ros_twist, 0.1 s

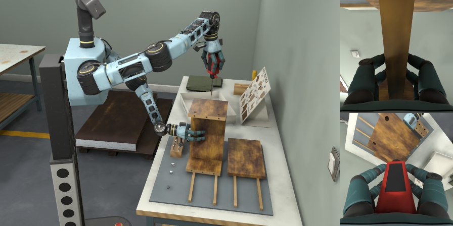R 612 -85 535, 17 5 -98, -28 96 0, 35, tips 19 -26 129, 19 25 130, -19 25 130, -19 -25 130. L 588 -76 183, 92 -38 1, 38 92 0, 9, tips 19 12 130, 19 -12 130, -19 -12 130, -19 12 131. Base. Camera 148 -1537 1044, 16 88 -44, 98 -17 1

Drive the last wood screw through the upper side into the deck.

right_twist: {linear: {x: 0.000, y: 0.000, z: 0.000}, angular: {x: 0.00, y: 0.00, z: 0.00}}
right_gripper: {position: 0.020}
right_thumb: {thumb_x: 0.000, thumb_y: 0.000, thumb_z: 0.000}
right_index: {index_x: 0.000, index_y: 0.000, index_z: 0.000}
right_middle: {middle_x: 0.000, middle_y: 0.000, middle_z: 0.000}
right_ring: {ring_x: 0.000, ring_y: 0.000, ring_z: 0.000}
left_twist: {linear: {x: 0.000, y: 0.000, z: 0.000}, angular: {x: 0.00, y: 0.00, z: 0.00}}
left_gripper: {position: 0.000}
left_thumb: {thumb_x: 0.000, thumb_y: 0.000, thumb_z: 0.000}
left_index: {index_x: 0.000, index_y: 0.000, index_z: 0.000}
left_middle: {middle_x: 0.000, middle_y: 0.000, middle_z: 0.000}
left_ring: {ring_x: 0.000, ring_y: 0.000, ring_z: 0.000}
cmd_vel: {linear: {x: 0.000, y: 0.000}, angular: {z: 0.00}}
